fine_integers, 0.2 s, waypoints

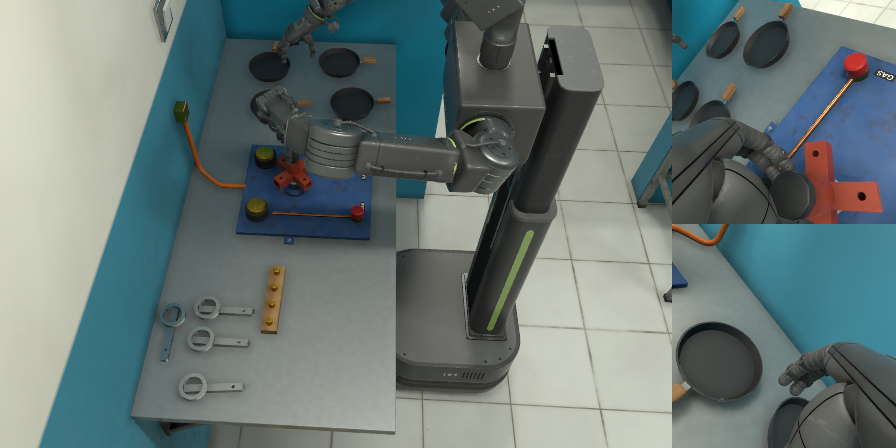R 502 -394 117, 0 0 -100, 97 26 0, 68, tips 13 -1 105, 20 80 105, 5 80 105, -8 34 55, -18 33 50. L 483 -9 130, 6 28 -96, 18 94 29, 39, tips 13 -13 105, 20 -65 106, 5 -66 105, -8 -34 52, -18 -33 48. Base. Camera 321 1041 1279, 3 -59 -81, -100 -5 0
50242,-39390,11709,19151,24886,61,6779,1279,-80,10453,1973,7956,10535,514,7962,10523,-824,3377,5533,-1770,3280,5044,48298,-948,13036,2876,30663,4467,3922,1288,-1350,10463,1965,-6509,10563,547,-6554,10528,-825,-3373,5215,-1777,-3295,4766,0,0,0

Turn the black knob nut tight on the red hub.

50210,-39455,11710,19155,24879,58,6769,1291,-108,10449,1969,7974,10533,515,7932,10523,-825,3380,5511,-1749,3280,5058,48233,-977,13096,-6039,31040,4433,3929,1270,-1345,10462,1960,-6495,10564,545,-6583,10523,-828,-3395,5365,-1805,-3358,4898,3,1,-2
